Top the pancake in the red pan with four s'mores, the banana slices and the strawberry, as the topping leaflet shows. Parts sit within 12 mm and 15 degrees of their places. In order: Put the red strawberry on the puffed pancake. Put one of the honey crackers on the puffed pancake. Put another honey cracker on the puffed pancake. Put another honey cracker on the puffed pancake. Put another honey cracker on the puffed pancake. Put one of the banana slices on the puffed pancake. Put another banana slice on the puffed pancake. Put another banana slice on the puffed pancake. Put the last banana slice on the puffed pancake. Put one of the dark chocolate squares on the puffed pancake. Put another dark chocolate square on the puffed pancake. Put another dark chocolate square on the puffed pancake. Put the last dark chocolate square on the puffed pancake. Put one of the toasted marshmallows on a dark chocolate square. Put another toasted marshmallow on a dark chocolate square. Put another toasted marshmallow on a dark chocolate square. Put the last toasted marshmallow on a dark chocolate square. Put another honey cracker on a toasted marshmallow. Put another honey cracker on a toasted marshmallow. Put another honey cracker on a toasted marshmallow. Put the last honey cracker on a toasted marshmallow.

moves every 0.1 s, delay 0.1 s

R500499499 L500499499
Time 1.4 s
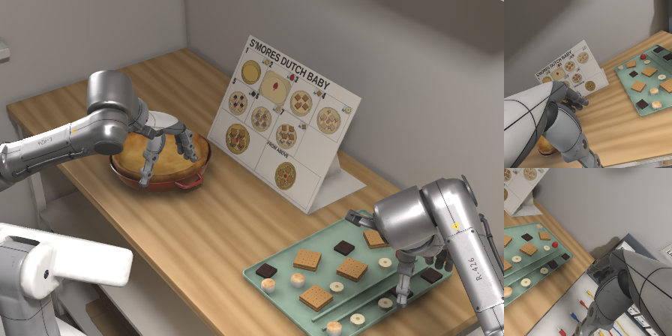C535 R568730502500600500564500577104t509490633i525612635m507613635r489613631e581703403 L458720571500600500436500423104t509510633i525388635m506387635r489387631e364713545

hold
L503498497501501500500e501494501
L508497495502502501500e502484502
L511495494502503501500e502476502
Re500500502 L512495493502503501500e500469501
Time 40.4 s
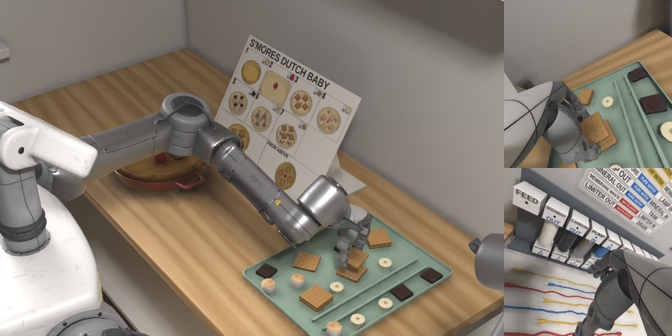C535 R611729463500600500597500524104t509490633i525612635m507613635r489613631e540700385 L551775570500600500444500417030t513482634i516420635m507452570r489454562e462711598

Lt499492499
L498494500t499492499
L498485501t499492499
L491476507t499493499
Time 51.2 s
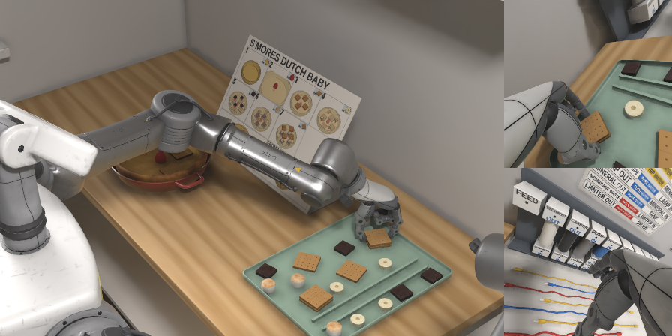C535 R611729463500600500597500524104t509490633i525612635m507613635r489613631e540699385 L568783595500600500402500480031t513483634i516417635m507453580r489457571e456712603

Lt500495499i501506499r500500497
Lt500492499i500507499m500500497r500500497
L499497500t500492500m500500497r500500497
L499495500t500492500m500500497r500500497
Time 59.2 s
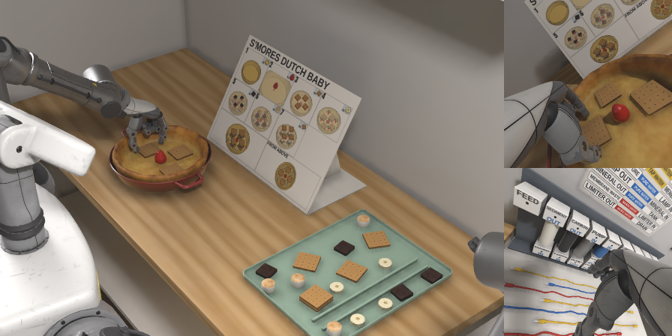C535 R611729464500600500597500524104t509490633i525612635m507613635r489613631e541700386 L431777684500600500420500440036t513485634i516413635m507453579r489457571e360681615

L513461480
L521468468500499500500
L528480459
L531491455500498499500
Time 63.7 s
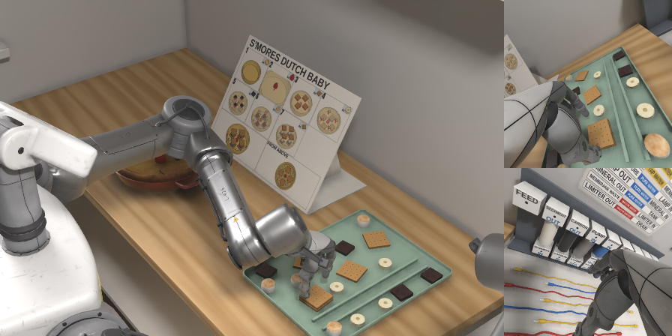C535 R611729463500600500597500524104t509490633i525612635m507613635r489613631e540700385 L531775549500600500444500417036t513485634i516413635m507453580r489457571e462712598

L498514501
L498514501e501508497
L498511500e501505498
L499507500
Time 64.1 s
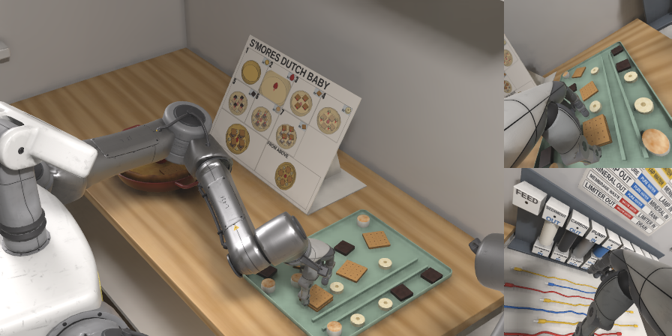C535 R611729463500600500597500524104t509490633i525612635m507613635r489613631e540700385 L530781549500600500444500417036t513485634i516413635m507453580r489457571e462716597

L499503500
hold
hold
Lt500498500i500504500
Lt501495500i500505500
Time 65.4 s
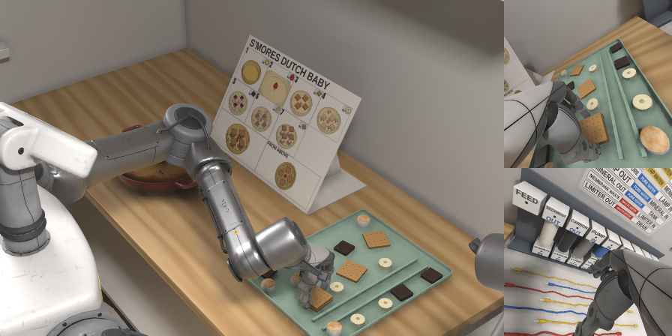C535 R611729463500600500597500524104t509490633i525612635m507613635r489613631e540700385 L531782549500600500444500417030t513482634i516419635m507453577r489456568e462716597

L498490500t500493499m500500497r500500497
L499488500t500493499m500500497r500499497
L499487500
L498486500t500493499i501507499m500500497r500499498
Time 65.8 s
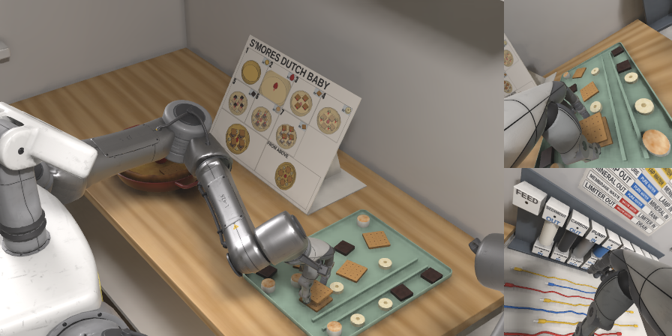C535 R611729463500600500597500524104t509490633i525612635m507613635r489613631e540700385 L531779549500600500444500417030t513482634i516419635m507453573r489456564e462715597

L499489500t500493500m500499497r500499498
L499494500t500493500
Lt500493499
Lt500493499
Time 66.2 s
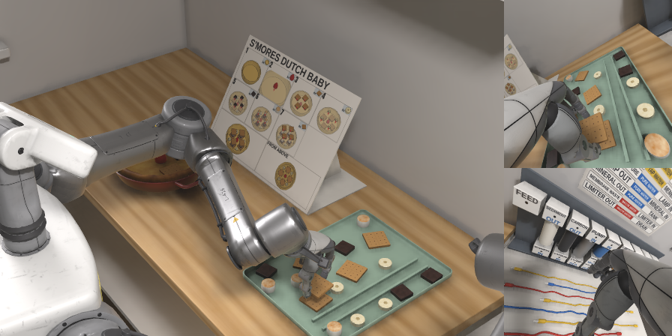C535 R611729463500600500597500524104t509490633i525612635m507613635r489613631e540700385 L531775549500600500444500417030t513482634i516419635m507452569r489455562e462713598

Lt500493499
L498494501t500493499
L498485501t500493499e501488501
L492477508500499500500t500493499
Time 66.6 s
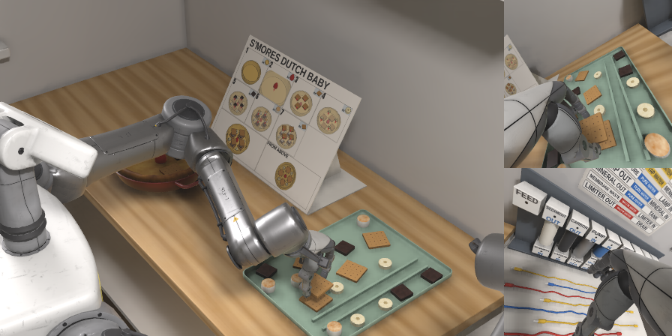C535 R611729463500600500597500524104t509490633i525612635m507613635r489613631e540700385 L530774549500600500444500417030t513482634i516419635m507452569r489455562e462712598

L481473521500498500500t500493499
L471477533500496500500t499493499e471476526
L464486539500491500500t499493499e469473526
L462493541500487500500t499493499e466481523
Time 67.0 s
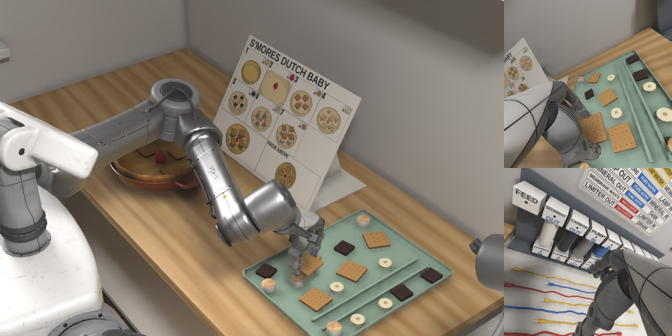C535 R611729463499600500597500524104t509490633i525612635m507613635r489613631e540700385 L524764556501600500447500415030t513482634i516419635m507452569r489455562e455704605

L463497542500485501500t499493499
L463499542500484501500t499493499
L463499542501483501500t499493499
L462500543501483501500t499493499e464495515
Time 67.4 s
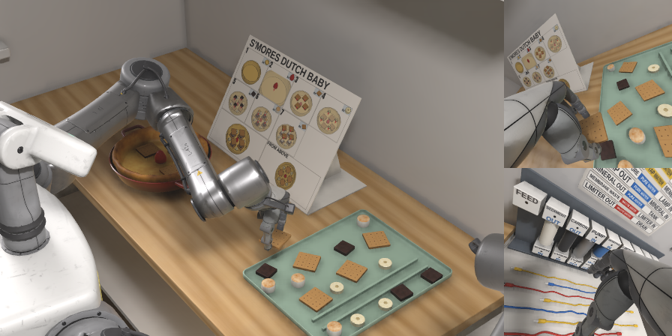C535 R611729463499600500597500524104t509490633i525612635m507613635r489613631e540700385 L508762573501600500465500406030t513482634i516419635m507452569r489455562e439698615

L462500543500483501500t499493499e461492515
L461500542500483501500t499493499e460493513
L462500542500483501500t499493499e461494510
L462500542501483501500t499493499e460493509
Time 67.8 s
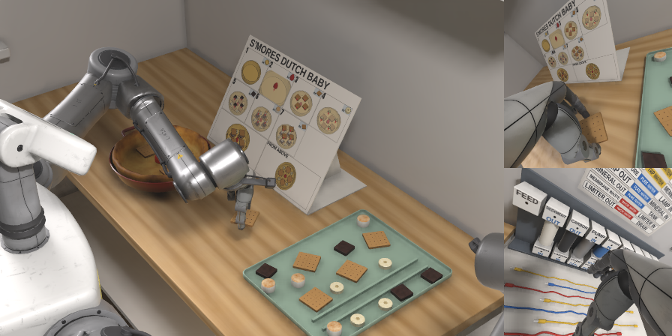C535 R611729463500600500597500524104t509490633i525612635m507613635r489613631e540699385 L492762591501600500489500401030t513482634i516419635m507452569r489455562e421696621

L463499542501483500500t499493499
L463500541500483500500t499493499
L463499541500483500500t499493499
L462499541501483501500t499493499
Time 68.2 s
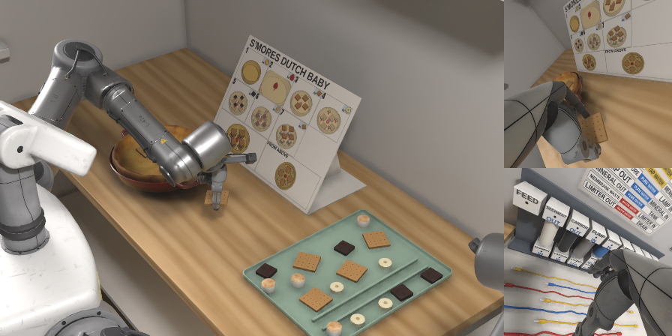C535 R611729463500600500597500524104t509490633i525612635m507613635r489613631e540700385 L476763609501600500514500401030t513482634i516419635m507452569r489455562e403692624

L463499541501483501500t499493499
L463500541500483500500t499493499
L463499541500484500500t499493499e472488495
L463499541501484501500t499493499
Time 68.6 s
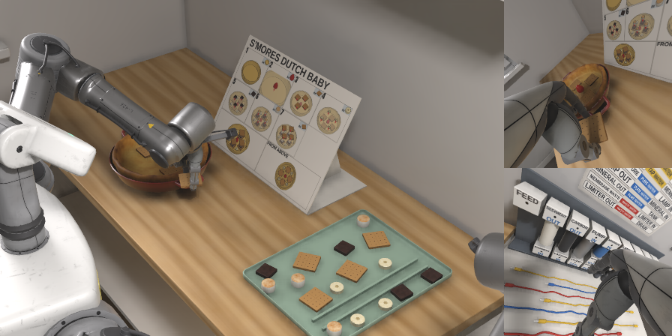C535 R611729463500600500597500524104t509490633i525612635m507613635r489613631e540700385 L460763627500600500539500408030t513482634i516419635m507452569r489455562e387688623

L463499541501484500500t499493499
L463500541501483500500t499493499
L463502540501483500500t498493499
L464506539500486500500t498493499
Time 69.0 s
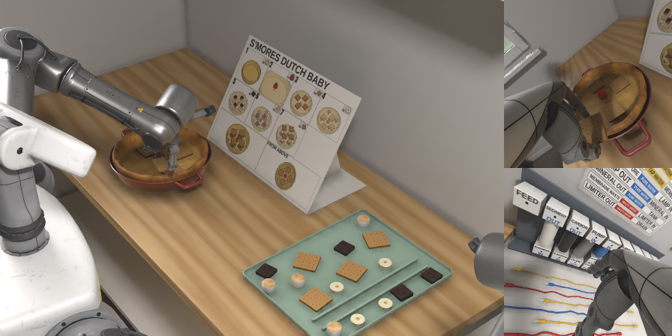C535 R611729463500600500597500524104t509490633i525612635m507613635r489613631e541700385 L445763644500600500560500420030t513482634i516419635m507452569r489455562e375684621

L466510538500490501500t498493499
L471516532501493501500t498493499
L478522523t498493499
L486525513t498493499
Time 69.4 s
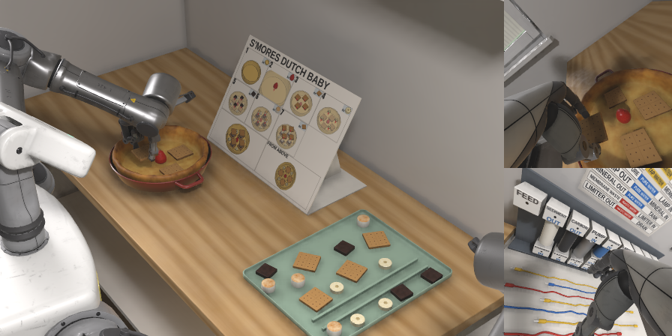C535 R611729463500600500597500524104t509490633i525612635m507613635r489613631e541700386 L430768660500600499572500431030t513482634i516419635m507452569r489455562e369684619

L494525505t498493499
L499521500t498493499
L501514498t498493499
L500508498t499496500i501503500
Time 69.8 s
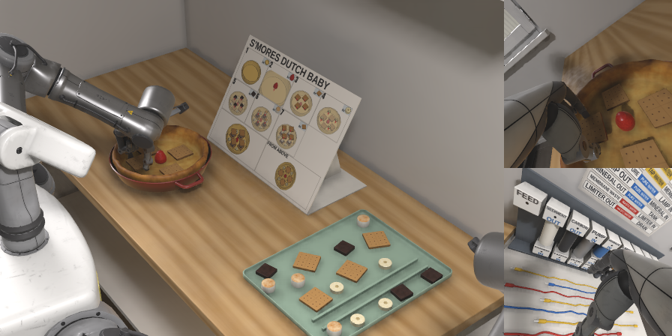C535 R611729463500600500597500524104t509490633i525612635m507613635r489613631e541700386 L427778664499600500573500431030t513482634i516419635m507452569r489455562e370688620

Lt500499500i500501500
Lt500501500i500499500
L499499499
Lt500501500i500499500
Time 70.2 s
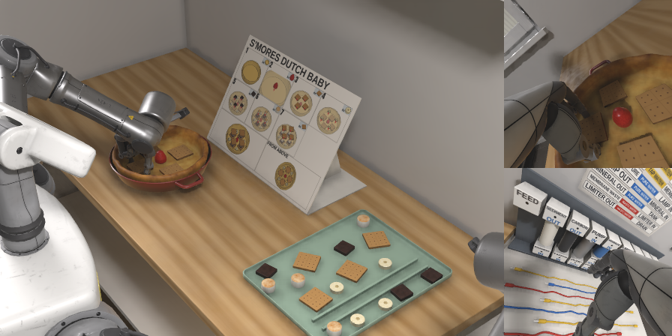C535 R611729463500600500597500524104t509490633i525612635m507613635r489613631e541700386 L427780664499600500573501431032t513483634i516418635m507452569r489455562e371689620

Lt500501500i500499500
Lt500503500i500496500
hold
Li500497500m500501503r500501502
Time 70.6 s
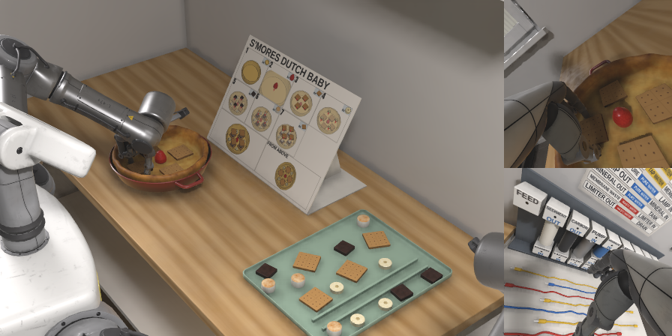C535 R611729463500600500597500524104t509490633i525612635m507613635r489613631e541700386 L427780664499600500573501431034t513484634i516416635m507452569r489455562e370689620

Lt500500501m500501506r500501506
Lt500499500m500501508r500501506
Lr500501505
hold
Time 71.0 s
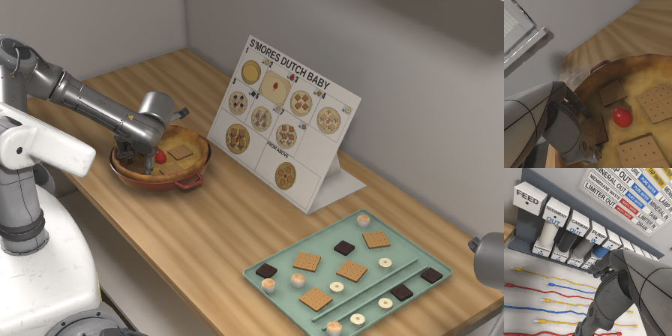C535 R611729463500600500597500524104t509490633i525612635m507613635r489613631e541700386 L427780664499600500573501431036t513485634i516413635m507453577r489456568e370689620

Lm500500502r500500502
Lr500500502
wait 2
L500499498m500500501
hold
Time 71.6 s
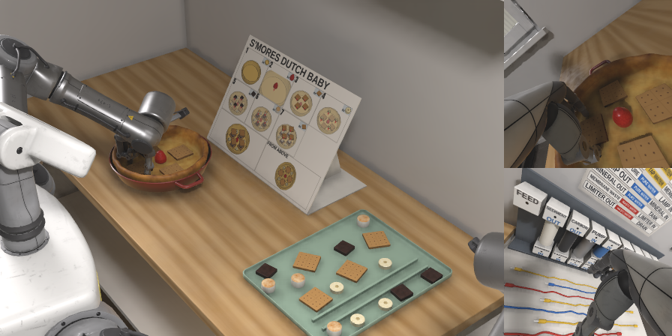C535 R611729463500600500597500524104t509490633i525612635m507613635r489613631e541700386 L427780664499600500573501431035t513485634i516413635m507453579r489457571e370689620

hold
L500499499
hold
L500497499
L499489499
L501478498
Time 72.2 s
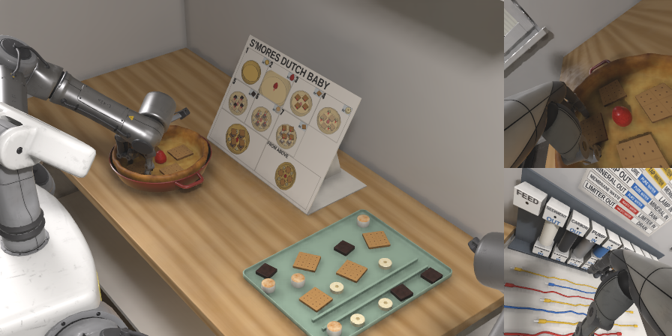C535 R611729463500600500597500524104t509490633i525612635m507613635r489613631e541700386 L427780663499600500573501431035t513485634i516413635m507453580r489457571e371689620

L509467493
L519462486500501500500
L531468479500504500500t500498500i500504500
L541480473499507500500t500495500i501506500m500500497r500500497
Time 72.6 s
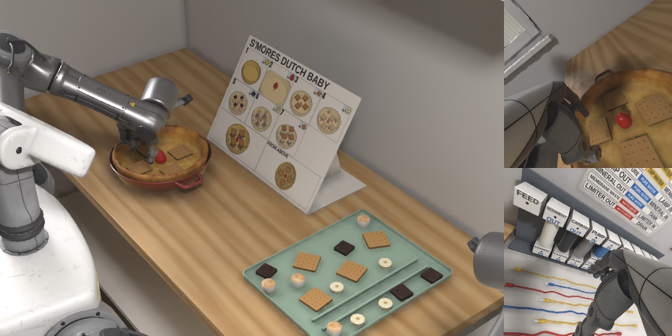C535 R610729463500600500597500524104t509490633i525612635m507613635r489613631e541700386 L431768661500600501572501431035t513485634i516413635m507453580r489457571e370685619

L546491470499511500500t500499500i500501500m499500500r500500501e531506508
L547496469500514500500t500498500i500503500m499500500r500500501
L546498469500515500500t500501500i500498500m500500502
L546499469500515500500i499500500
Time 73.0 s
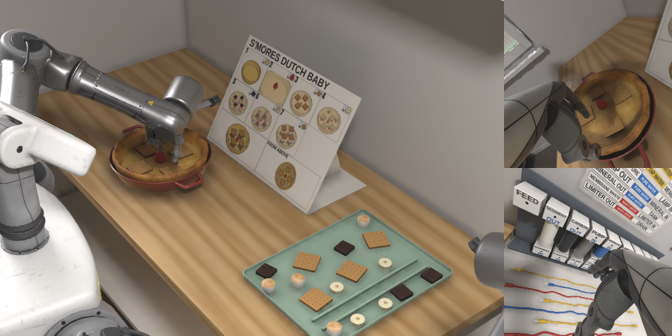C535 R611729463500600500597500524104t509490633i525612635m507613635r489613631e541700386 L450763649500600500561500421031t513482634i516417635m506453579r489457571e380687622

L546500469500516500500t500499500i500501500
L546499469500516500500t500494500i500507500m500500498r500500498
L546499469499515499500t500498500i500501500m500499500r500500501e540508500
L546499469499515499500t500497500i500503500m500499500r499500500
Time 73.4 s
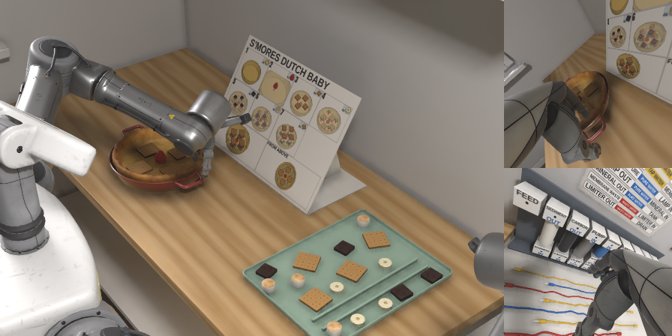C535 R611729463500600500597500524104t509490633i525612635m507613635r489613631e540700385 L470763636499600501541501409028t513481634i516419635m507453580r489457571e395692624

L546499469500516499500t500499500i500499500m500500501r500500501
L546499469500516499500t500499500i500501500
L546499470500515499500t500499500i500502500
L546499470500515499500t500495499i500506499m500500498r500500498e541507491
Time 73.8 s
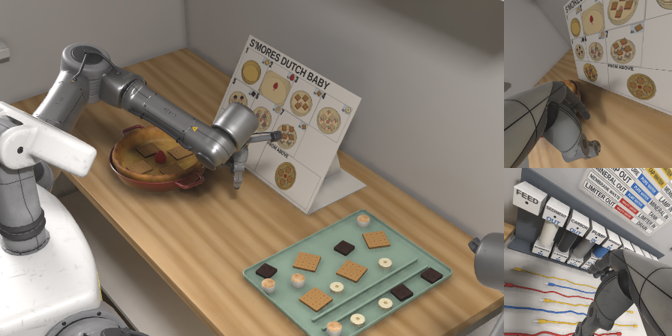C535 R611729463500600500597500524104t509490633i525612635m507613635r489613631e540700385 L491762623500600500519500402025t514478634i516420635m507453580r489457571e412695623

L545499469500516499500t500498500i500501500m500500501r500500501e540503489
L545500470500516499500t500497500i500503500m500499500r499500500
L546499470500516499500t500501501i500499501m500500501r500500501
L546500470500516499500i500499500
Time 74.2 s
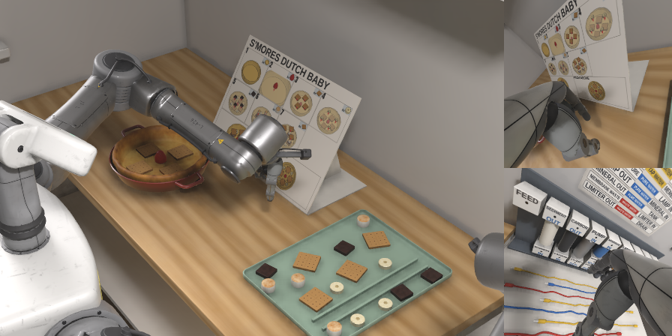C535 R611729463500600500597500524104t509490633i525612635m507613635r489613631e540699385 L511762611500600500496500400021t514475634i516423635m507453580r489457571e428697619

L546499470500515499500t500501500
L545499470500515499500e537503481
L545499470500516499500e535502479
L545499470500516499500e534504477
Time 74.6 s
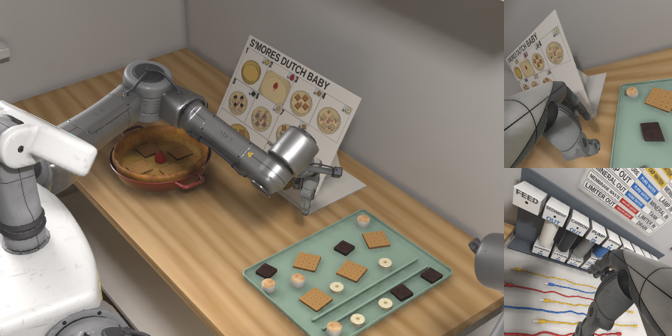C535 R611729463500600500597500524104t509490633i525612635m507613635r489613631e540699385 L532763598499600501474500403022t514476634i517422635m507453580r489457571e445700612

L545501470499515499500e534504476
L545502471499515498500
L545506471500513498500
L543510473500509498500
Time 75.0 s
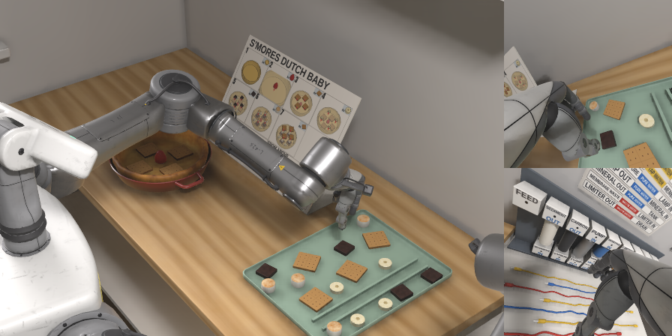C535 R611729463500600500597500524104t509490633i525612635m507613635r489613631e540700385 L552763585499600500453500412022t514476634i517422635m507453580r489457571e459701602

L536518477500505499500
L527523482500503499500
L515522490500501498500e515515480
L505518497e506510490
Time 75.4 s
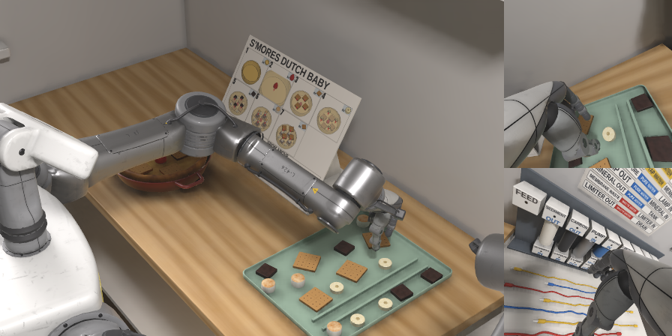C535 R611729463500600500597500524104t509490633i525612635m507613635r489613631e540700385 L568770575498600500444499417022t514476634i517422635m507453580r489457571e471707589

L499510501
hold
hold
hold
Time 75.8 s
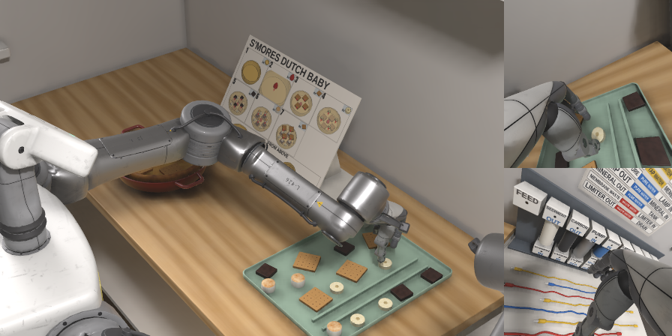C535 R611729463500600500597500524104t509490633i525612635m507613635r489613631e540699385 L570775574500600500444500417022t514476634i517422635m507453580r489457571e473709587

hold
hold
L498499502
L497499502
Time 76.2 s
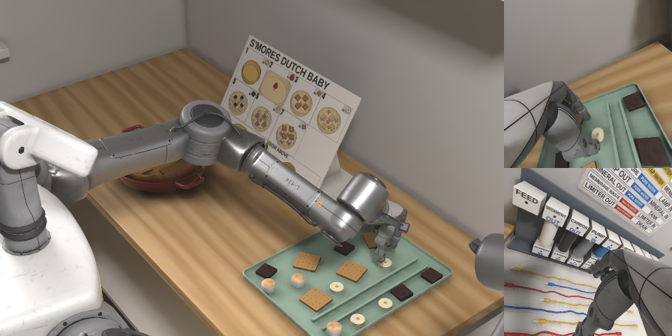C535 R611729463500600500597500524104t509490633i525612635m507613635r489613631e540699385 L570775574500600500444500417022t514476634i517422635m507453580r489457571e473709587

hold
hold
hold
L499505500
L498511501
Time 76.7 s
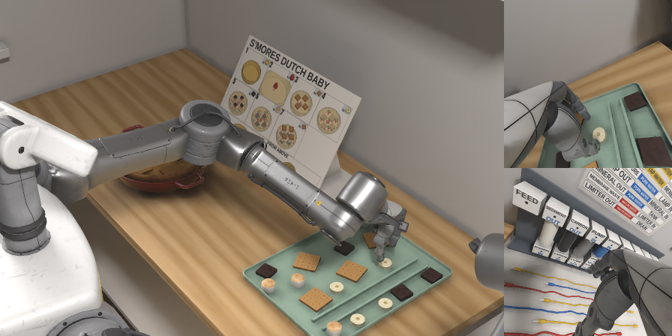C535 R611729463500600500597500524104t509490633i525612635m507613635r489613631e540699385 L570775574500600500444500417022t514476634i517422635m507453580r489457571e472709587

L498515501
L498515501
L499511500
L499506500
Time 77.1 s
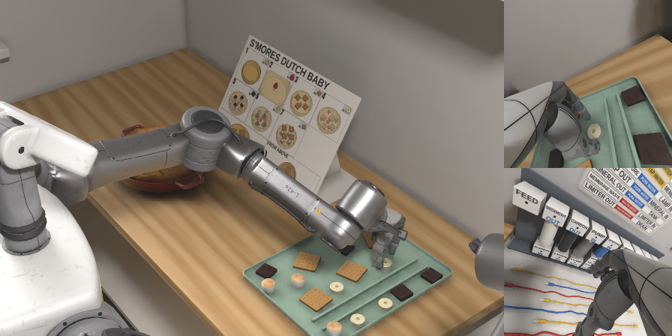C535 R611729463500600500597500524104t509490633i525612635m507613635r489613631e540699385 L570781575500600500444500417022t514476634i517422635m507453580r489457571e472713586

L498503500
hold
hold
Lt500498500i499501500
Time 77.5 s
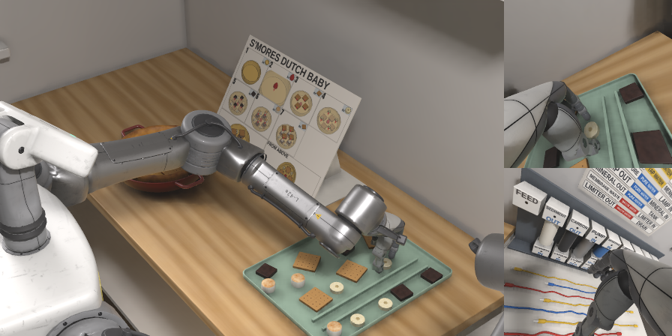C535 R611729463500600500597500524104t509490633i525612635m507613635r489613631e540699385 L570783575500600500444500417022t514476634i517422635m507453580r489457571e472714586

Lt501495500i500504500
Lt501492500i500508500
Lt501496500i501510500
Lt501497500i500505500
Li500502499
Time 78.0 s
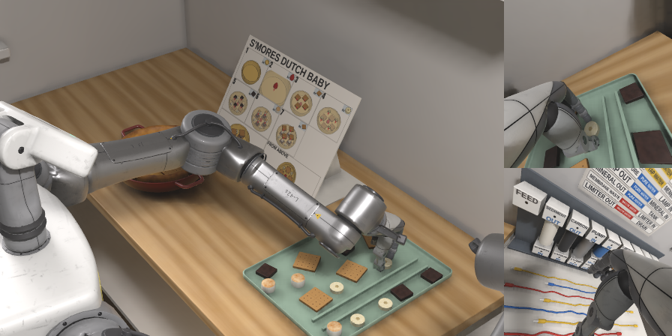C535 R611729463500600500597500524104t509490633i525612635m507613635r489613631e540699385 L570783575500600500444501417014t515471634i517428636m507453580r489457571e472714586

Lt500493498i500505498m500500498r500500498
Lt501493498m500500496r500500497
L499499500t501493499i501506499r500500497
L499498500t500494499m500500497r500500497
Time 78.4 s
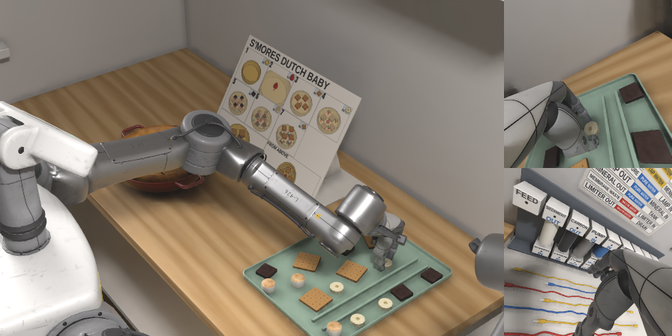C535 R611729463500600500597500524104t509490633i525612635m507613635r489613631e540700385 L570783575500600500444500417012t515469634i516429635m507453577r489457569e472714586

L499496500t500494499m500500497r500500497
L498493500t500493499i500507499m500500497r500500497
L498491501t500493499m500500497r500500497
L498489501t500493498m500500497r500499497
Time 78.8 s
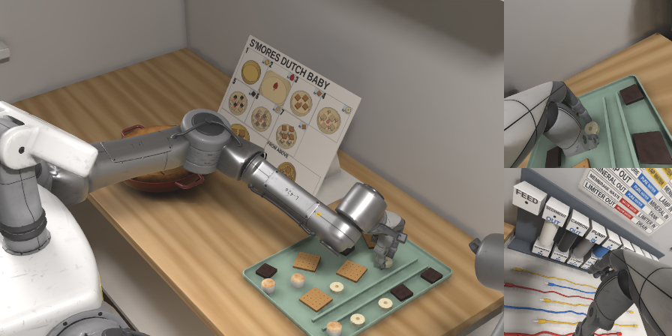C535 R611729463500600500597500524104t509490633i525612635m507613635r489613631e540699385 L570782574500600500444501417011t515468634i516430636m507453573r489457565e472714586

L499487500
L499485500t500494498m500499498r500499499
L498486500t500494499i501507498r500498499
L498491501
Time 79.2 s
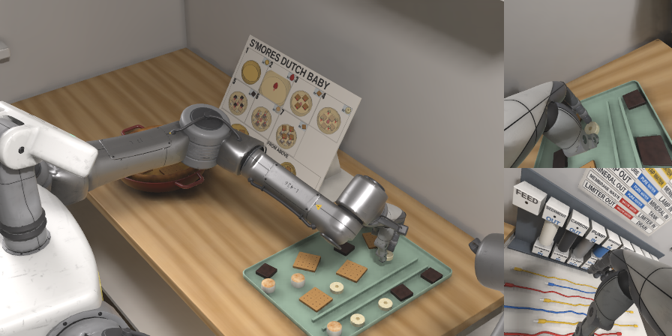C535 R611729463500600500597500524104t509490633i525612635m507613635r489613631e540699385 L570776574500600500444500417010t516468634i516430636m507452570r489455563e472711587

Lt500494499
L499499500t500493498
Lt500493498
Lt500493498
